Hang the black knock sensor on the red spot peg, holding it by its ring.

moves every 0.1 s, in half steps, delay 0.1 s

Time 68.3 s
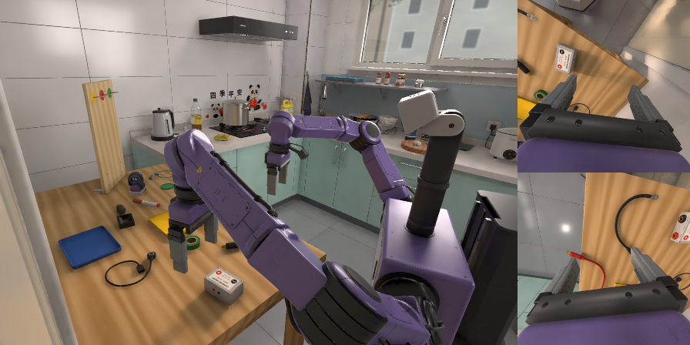C521 R518602473500600500458500409094e597560500 L469594372500600500458500409094e525570317

hold
B500500497
B500500489
B500500477
R502500502 B500500466
L501498504 B500500455
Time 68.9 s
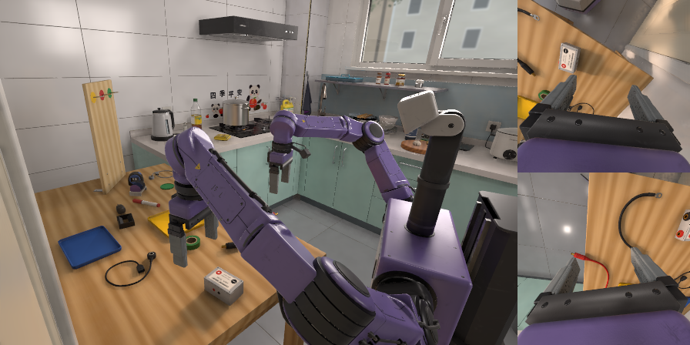C521 R523602478500600500453500412094e603560501 L468594380500600500453500412094e521570322

L501500504 B500500446
R502500502 B500500438
L502500502 B500500431
B500500425
L502498502 B500500422
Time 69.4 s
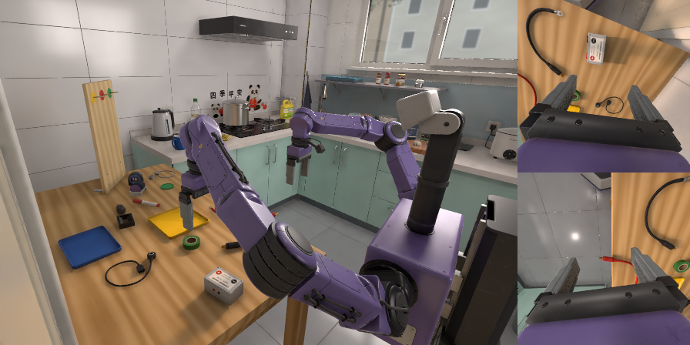C521 R544602497500600500434500425094e627560501 L468594415500600500434500425094e506569346

R502500500 B500500420
B500500419
L500500500 B500500419
B500500422
B500500427
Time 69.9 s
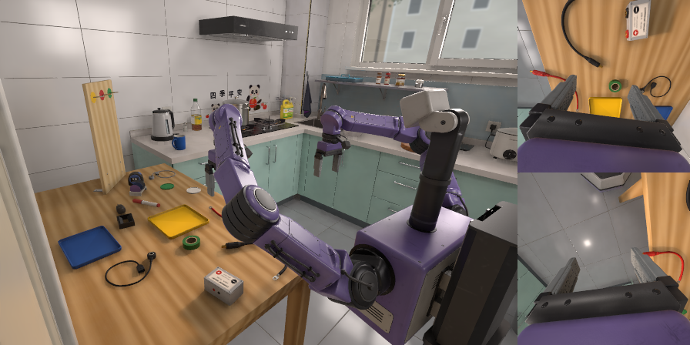C521 R580602515500600500413500450094e657560493 L482594461500600500413500450094e496569380

B500500433
B500500440
B500500448
L498500498 B500500458
B500500469
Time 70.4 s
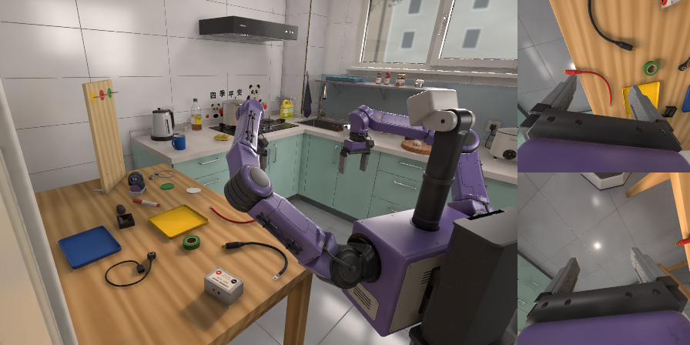C521 R602602519500600500406500467094e676560482 L496594484500600500406500467094e495569406

B500500480
R496498499 L496500497 B500500491
hold
L498500498
hold
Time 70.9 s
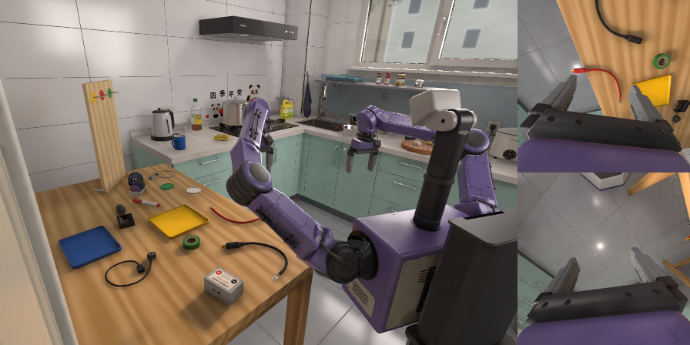C521 R606602519500600500404500470094e679560479 L498594488500600500405500470094e495569410

hold
hold
L471510490506500499500
L441522479513502497500
L409528465524504491500
L395530457531506488500
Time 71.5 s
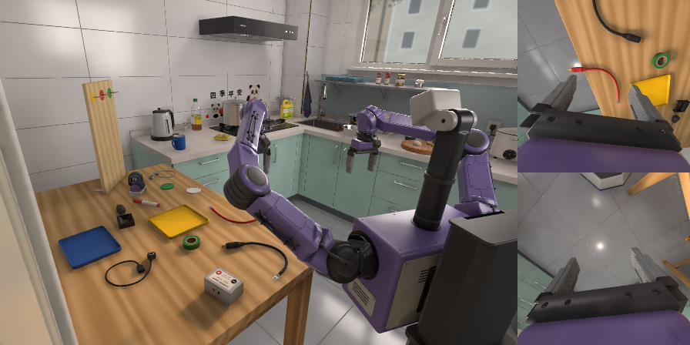C521 R606602519500600500405500470094e679560479 L492596486501600505404502471094e490575404

L388530452533508487500e444602425
L388532450531508488500
L388534448526508491500
L388536448521508496460
L387540445515506499460
